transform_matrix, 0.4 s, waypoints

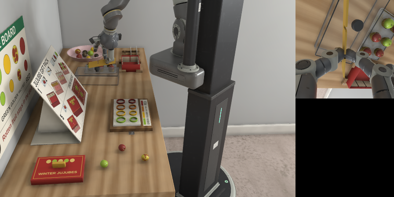R 454 154 141, 32 -13 -94, 87 -35 34, 0, tips 0 -11 175, 30 94 176, 0 8 177, -30 94 176. Base. Camera -710 1179 738, 57 -67 -47, -75 -66 2
matrix: 0.368 0.873 0.320 0.454 0.930 -0.345 -0.127 0.154 0.000 0.344 -0.939 0.141; gripper: 0.000; thumb: 0.000 -0.011 0.175; index: 0.030 0.094 0.176; middle: 0.000 0.008 0.177; ring: -0.030 0.094 0.176
base: 0.000 0.000 0.000

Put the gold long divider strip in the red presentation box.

matrix: -0.074 0.962 0.261 0.478 0.997 0.071 0.019 0.047 0.000 0.262 -0.965 0.154; thumb: 0.000 0.008 0.165; middle: 0.000 -0.022 0.160
